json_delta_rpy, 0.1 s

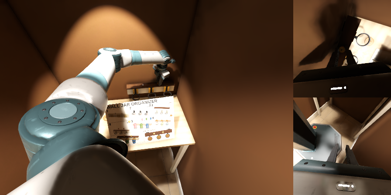R 188 -175 701, 18 56 -81, 98 -17 10, 30. L 698 584 1011, 16 22 -96, -10 -97 -24, 26. Base. Head 48 46. Camera 107 61 1651, 46 52 -72, 75 -66 0

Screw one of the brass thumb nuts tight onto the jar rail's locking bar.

{"left": {"rotation": {"roll": 1.6, "pitch": 2.7, "yaw": -10.9}, "grip": 0.16}}
